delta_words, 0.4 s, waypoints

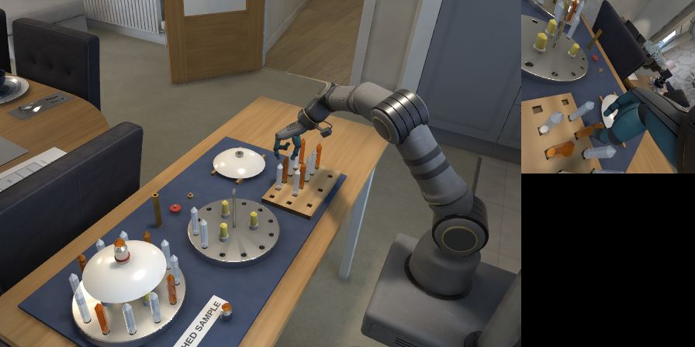R 100 665 1007, 0 100 0, -100 0 5, 16, tips 13 19 105, 13 59 105, 5 36 62. Base. Camera 1607, 2 59 81, 100 -4 0

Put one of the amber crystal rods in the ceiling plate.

R right 4 down 24 away 4 tipaway 0 open 1t501500500i500500500m500500499 B500500500
